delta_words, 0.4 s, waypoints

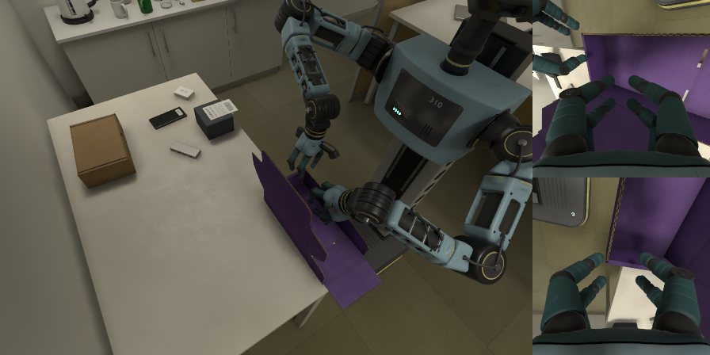R 137 710 572, -10 99 -7, -69 -12 -72, 44, tips 19 -30 131, 19 30 131, -19 29 131, -19 -30 131. L 168 682 419, -30 82 49, 42 58 -70, 17, tips 18 17 131, 19 -17 131, -19 -16 131, -19 16 131. Base. Camera 1618, 2 80 59, 100 -3 0

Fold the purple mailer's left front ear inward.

R left 8 up 3 near 32 tipaway 7 ccw 38 tipright 4 open 1t500500500i500500499m500500500r500500500 L right 111 down 17 near 38 tipaway 4 tipleft 1 open 1t500500500i500500500m500499499r500500500 B500500500
